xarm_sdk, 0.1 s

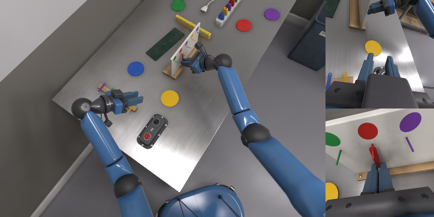R 829 -114 72, 62 49 -61, 61 -79 0, 6. L 671 153 172, 16 -84 -51, -89 -35 29, 28. Base. Camera 295 127 934, 36 -7 -93, -30 -95 -4
right.set_servo_cartesian([829.0, -114.0, 72.5, 180.0, -52.1, 38.0])
right.set_gripper_position(58)
left.set_servo_cartesian([671.3, 153.0, 171.6, 150.1, -54.0, -43.6])
left.set_gripper_position(255)
base.move(0.0, 0.0, 0.0)

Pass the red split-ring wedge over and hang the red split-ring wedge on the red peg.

right.set_servo_cartesian([827.9, -113.8, 72.0, 180.0, -52.1, 38.0])
right.set_gripper_position(257)
base.move(0.1, 0.1, 0.0)
